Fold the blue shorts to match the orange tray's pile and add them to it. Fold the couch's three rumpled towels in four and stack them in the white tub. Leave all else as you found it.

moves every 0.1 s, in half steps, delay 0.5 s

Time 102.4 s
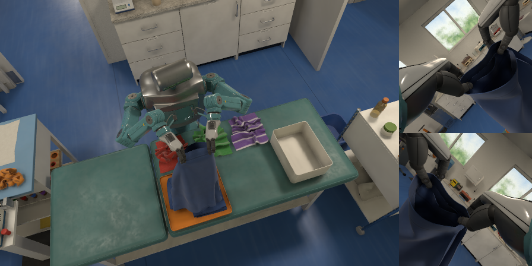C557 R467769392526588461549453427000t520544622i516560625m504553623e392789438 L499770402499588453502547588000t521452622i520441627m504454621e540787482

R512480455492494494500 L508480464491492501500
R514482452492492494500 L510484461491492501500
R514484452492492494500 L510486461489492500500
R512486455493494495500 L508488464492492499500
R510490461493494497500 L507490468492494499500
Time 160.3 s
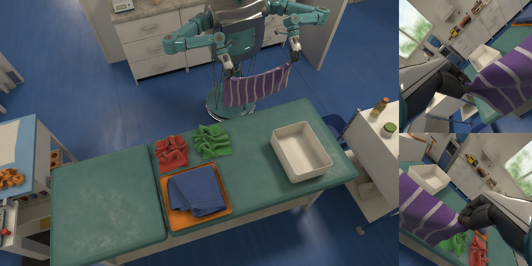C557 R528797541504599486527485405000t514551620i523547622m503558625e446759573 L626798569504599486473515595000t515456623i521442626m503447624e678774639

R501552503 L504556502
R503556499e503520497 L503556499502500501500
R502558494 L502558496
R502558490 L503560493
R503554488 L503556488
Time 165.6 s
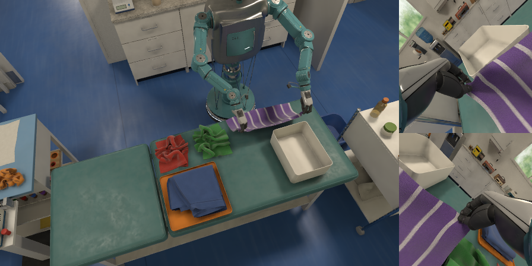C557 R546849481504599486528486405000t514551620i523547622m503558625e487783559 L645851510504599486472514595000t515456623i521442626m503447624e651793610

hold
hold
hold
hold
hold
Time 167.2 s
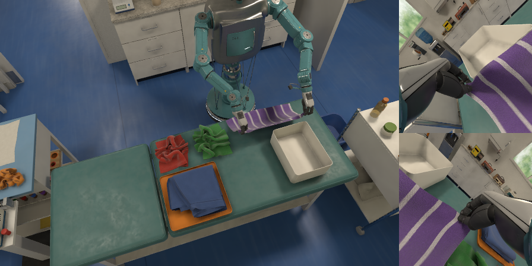C557 R546849479504599486528485405000t514551620i523547622m503558625e489783559 L646851508504599486473515595000t515456623i521442626m503447624e650793609

hold
hold
hold
hold
hold
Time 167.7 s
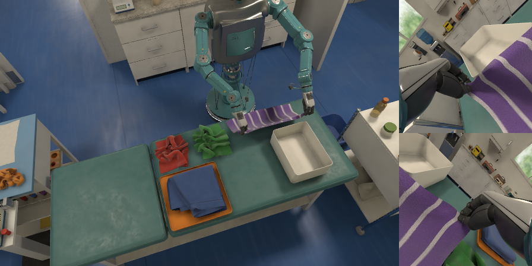C557 R546849478504599486528485405000t514551620i523547622m503558625e489783559 L647851508505599485473516595000t515456623i521442626m503447624e650793609

hold
R496500509498500499500 L500500506
R493500521 L496500516
R489502532496500500500 L494500526497498501500
R487502540496500500500 L491500531496498500500
R486504544496500498500 L490502535494500498500
R485504546494500498500 L489502537494500498500e528504531
R485508546493500497500 L487506540494500500500
R487508547490500498500 L489508543490500498500
R487512547488500497500e462516514 L488514545488500497500
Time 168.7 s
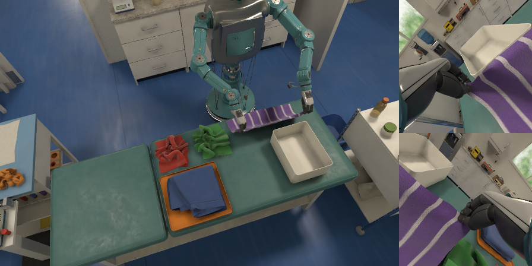C557 R544850484504598483528483405000t514551620i523547622m503558625e481783559 L646851513505599483473517595000t515456623i521442626m503447624e655795614

R488514545484500496500e463518517 L488514545486498496500
R486520544484500496500 L488516545484500496500
R487520542484500496500 L488520545484500496500
R487522540484500496500 L489524543483500495500
R487526540483500495500 L488526538481500494500
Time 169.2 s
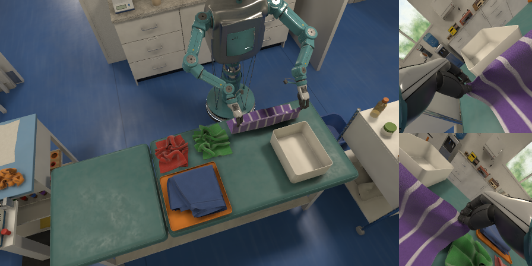C557 R541851496507597475527474407000t514551620i523547622m503558625e469786563 L643852523507597475473525593000t515456623i521442626m503446624e662798624

R487530540481500494500 L488530538481500494500
R488532538479500493500 L488530538481500494500e496530540
R490532535479500493500 L489532537479500493500e493530536
R490534535481500494500 L490536535479500493500
R491536533481500494500e500534522 L491538533481500494500
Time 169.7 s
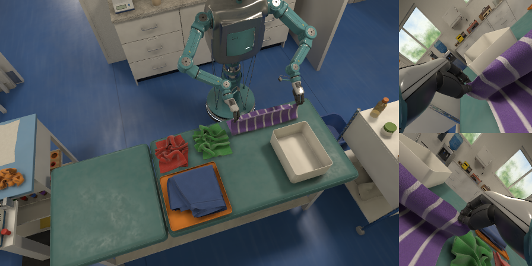C557 R538856505510592462526461412000t514551620i523547622m503558626e463792568 L640857533511592463474539588000t515456623i521442626m503446624e664804634

R491538531481500494500e505532519 L491536531481500494500
R490540528483500495500 L492538529481500494500
R490540528483500495500 L492538529483500495500
R494536526484500496500 L494536524485500494500
R493530521486500496500 L494532519487500495500
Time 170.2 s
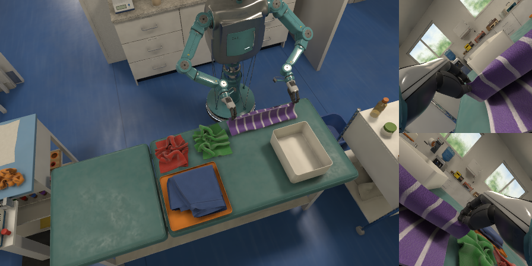C557 R535864515515583446523444420000t514551620i523547622m503558626e459803575 L637865542515583447477556580000t515456622i521442626m503446624e663813644

R496524514490500498500 L496524514490500498500
R496518509492500499500 L498518510492500499500
R498510504 L498508506
L499504502
R500500500
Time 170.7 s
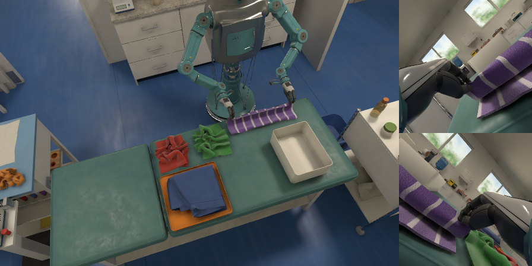C557 R533874522519572433520431431000t514551620i523547622m503558626e461813581 L635875549519572434480569570000t515456622i521442626m503446624e657822652

hold
hold
R500492494502500501500 L502492496502498501500
R503482488504500500500 L504484491504500500500
R506472481508500501500 L504476484508500501500
R508468475510500502500 L506470481510500502500
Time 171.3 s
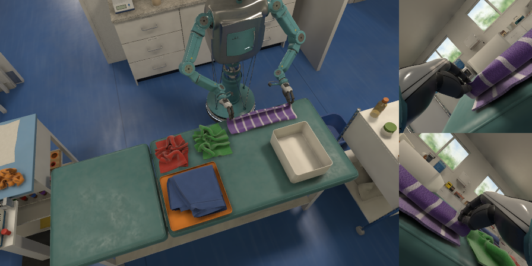C557 R533876523520570431520428433000t514551620i523547622m503558626e463815582 L635877550520570431481572567000t515455622i521442626m503446625e655824652

R507466473511500505500e494470478 L507468477511500505500
R508466471512500503500e497468477 L508470475511500505500
R509468469512500503500 L509470473510500502500
R507470468512500503500 L507472473510500502500
R509474469512500503500 L508476471512500503500
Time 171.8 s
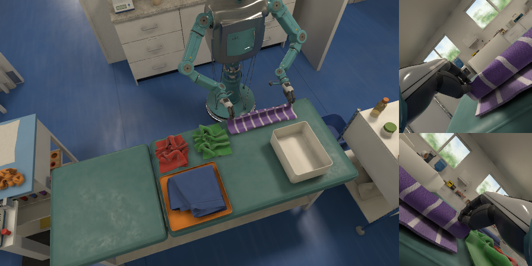C557 R534871520519573435520432430000t514551620i523547622m503558626e461812580 L636873548519573435480568571000t515456622i521442626m503446625e657821651

R509476467512500503500 L511476470512500503500e512476470
R510478465511500505500 L511478468512500503500e511474468
R511478463513500505500 L509480467513500505500
R509480463516500504500 L511480463515500506500
R510480461517500505500 L512480462517500505500
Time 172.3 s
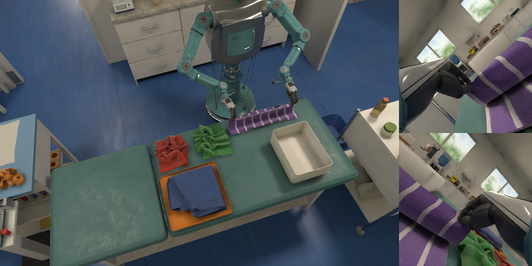C557 R536864512517580443522440423000t514551620i523547622m503558626e460804575 L637866541517580443478560577000t515456622i521442626m503446624e660817646

R511482459517500505500 L513482460517500505500
R511484457516500504500e526468474 L513484458517500505500
R511488459516500504500 L513488458517498505500
R511490459517500505500 L513490458516498504500
R511498457517500505500 L513498458516500504500
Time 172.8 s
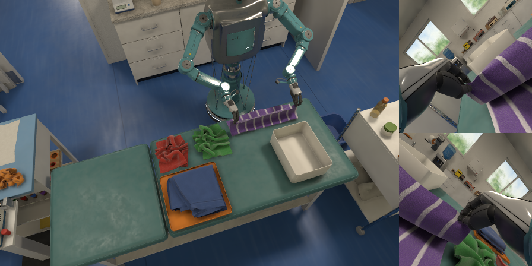C557 R539859503513588454524452416000t514551620i523547622m503558626e464798570 L640860532513587453476549584000t515456623i521442626m503446624e662810637

R514506456516500504500 L513506458516500504500
R513514458514500504500 L513512458514500504500
R510516465511500505500 L511516463512500503500
R504510486504500502500 L504512486504500502500e488492482
R495504511494500498500 L497504512494500498500
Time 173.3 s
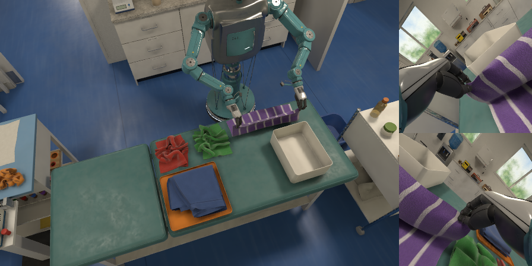C557 R542856492510594468526466410000t514551620i523547622m503558626e472791564 L643858521510594467474534590000t515456623i521442626m503446624e659804625

R488502534488502497500e463510511 L492500536489500495500
R485502546486502496500 L487500547486500496500
R484502548484500496500 L488504545484500496500
R486504544484500496500 L490506539484500496500
R487508542484500496500 L489508537484500496500
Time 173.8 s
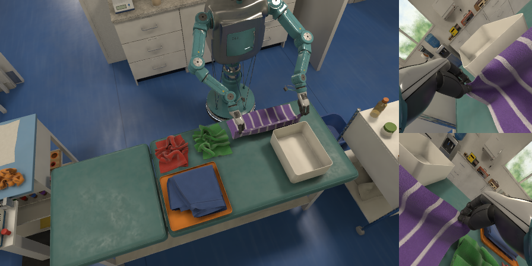C557 R543859487508596474527472408000t514551620i523547622m503558626e479791562 L645861516508596473473528592000t515456623i521442626m503446624e655801619

R489512543483500495500 L490512535484500496500
R489514543483500495500 L491516533483500495500
R487516540483500495500 L491516533483500495500
R488518538484500496500e484522522 L491518533483500495500e497522533
R489520537484500496500e490522520 L491518531484500496500
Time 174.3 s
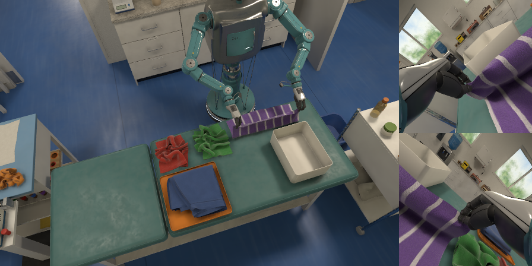C557 R540860498511591461525459412000t514551620i523547622m503558626e468796567 L642862526512591460475541587000t515456623i521442626m503446624e660808631

R491522533484500496500 L491520531484500496500
R491528533484500496500 L491522531484500496500
R491530531484500496500 L492526529485500494500
R490532528484500496500 L492528529485500494500
R491536527484500496500 L493528527484500496500
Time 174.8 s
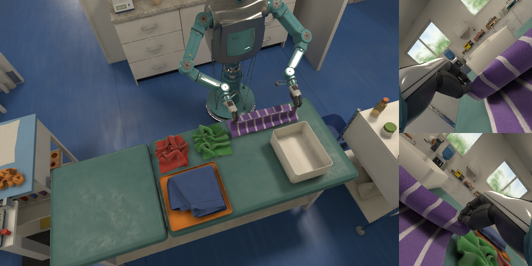C557 R537864508515583447523445420000t514551620i523547622m503558626e462803573 L639866534515583447477555580000t515456623i521442626m503446624e660815640

R493536527484500496500 L493530527484500496500
R491536527484500496500 L493532527484500496500
R492536525486500496500e517526516 L491532527484500496500
R493532521488500497500e517522511 L493530521488498497500
R495526517491500496500 L495526517491500496500
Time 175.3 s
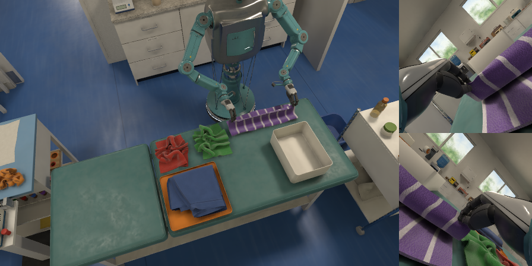C557 R535871515519574436520433428000t514552620i523547622m503558626e462811579 L637872542519574436480567572000t515456622i521442626m503446624e656821648

R496520516493500497500 L496522514493500497500
R498514510 L498514510i498524489
R498508504 L498508506497500501500
hold
hold
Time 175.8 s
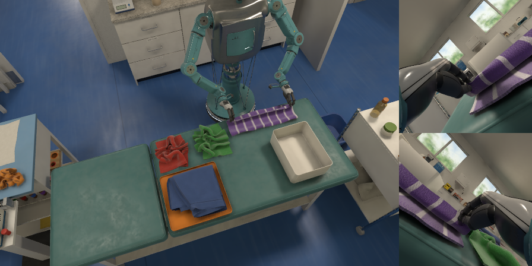C557 R533879521521566428518425436000t514552620i523547622m503558626e465817583 L636879547521566428481575564000t515455622i521442626m503446625e652826651

hold
R498502504506502502500t504515492i496491495m502489495 L501502498506500500500t503477488i498522490m502507496
R498504506511502505500t502503498i497498499m502493497 L501504498514500504500t502489495i499514494m501503498
R500502506515500506500t502485504i500510502m501502499 L502502501517500505500t500508501i499500498m501494500
R498500504519500506500t503484505i501510503m502500500 L500500504519500506500t500508502i500500499m500497501
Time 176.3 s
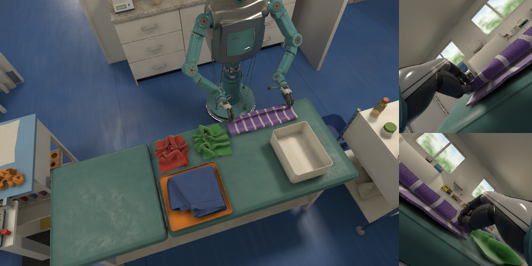C557 R533881523522564426518423438000t514552620i523547622m503558626e467820585 L635881549521564426482577561000t515455622i522442626m503446625e650828651

R498500504521500507500t505477505i501516503m501505499 L500500506522500505500t499515502i499495500m500491501
R498500506521500507500t505484504i500509503m501502500 L498500506522500505500t499510501i500496500m500496500
R500502506522500505500t501490501i500508501m500506500 L498500506521500507500t500510500i500492500m500492500
R500500506524500506500t500499500i500502500m500501500 L498500506523500507500t500501500i500498500m500499500e521480491
R498500510523500507500t499493500i500507500m500506500 L496500509525500508500t500506500i500494500m500494500
